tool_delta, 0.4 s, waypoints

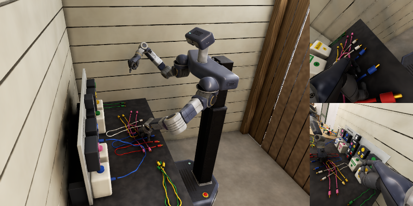R -153 682 1660, -4 94 -34, -60 -30 -74, 0, tips 33 78 94, 29 110 121, 6 41 64, -10 38 59, -22 37 54. L -38 1017 1219, 0 100 0, 38 0 -93, 18, tips 17 -24 106, 17 -70 108, 7 -43 74, -10 -40 66, -21 -39 59. Base. Camera 1014, 1 51 86, 100 -2 0

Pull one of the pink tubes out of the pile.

R500500500500500500500t500500501i500500500m500500500r500500500l500500500 L496498477500500500496t500498500i500503500m500501500r500500500l500500500 B500500500
